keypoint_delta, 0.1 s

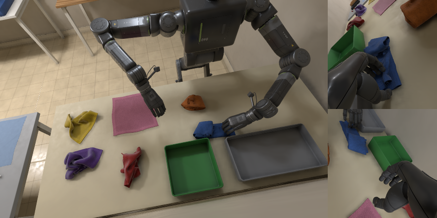R -104 748 430, 0 100 0, 64 0 -77, 41, tips 15 19 125, 21 75 126, 4 75 125, -13 76 121, -28 77 109. L 287 884 367, -7 100 -1, 98 7 16, 44, tips 15 -17 124, 21 -76 125, 4 -76 125, -13 -77 122, -28 -79 109. Base. Camera 910, -9 87 49, 99 10 0

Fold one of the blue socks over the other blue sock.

R500500500497500503503500496t500500500i500500500m500500500r500500500l500500500 L500504499504499502495499500t500500500i500500501m500500500r500500500l500500500 B500500500
